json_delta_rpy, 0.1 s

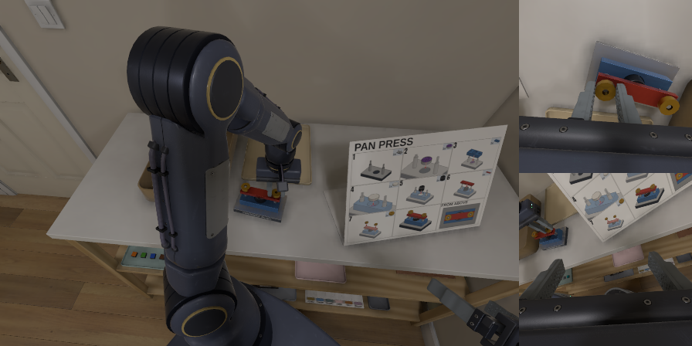R 306 -149 255, 52 56 -64, 42 -82 -38, 110. L 387 265 92, 0 0 -100, -56 83 0, 26. Base. Head 38 51. Camera 31 47 686, 50 39 -78, 62 -79 0

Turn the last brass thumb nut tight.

{"left": {"position": {"x": 0.3, "y": -0.5, "z": 0.0}, "rotation": {"roll": 0.0, "pitch": 0.0, "yaw": -12.0}, "grip": 0.18}}
